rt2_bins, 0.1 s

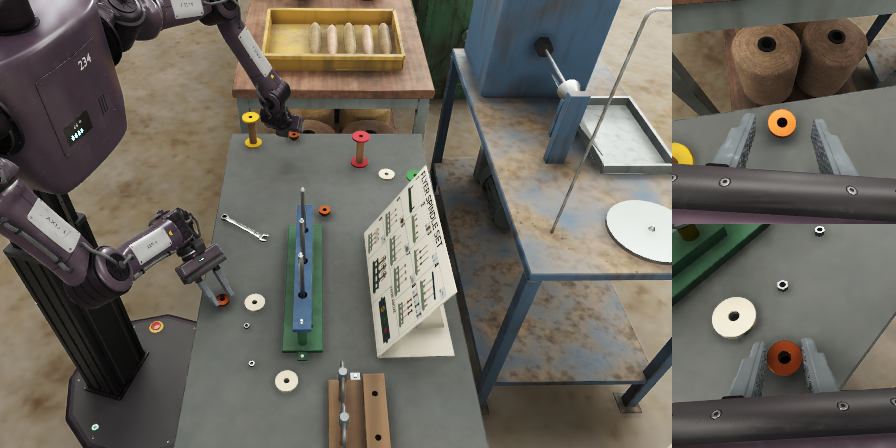R 315 31 29, 62 -33 -71, -47 -88 0, 33. L 265 701 64, -2 71 -71, 100 4 0, 52. Base. Camera 789 -678 1124, -18 67 -72, 96 27 2

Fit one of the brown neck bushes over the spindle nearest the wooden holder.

0 129 128 135 128 128 128 255 128 128 128 128 128 128 134 128 128 128
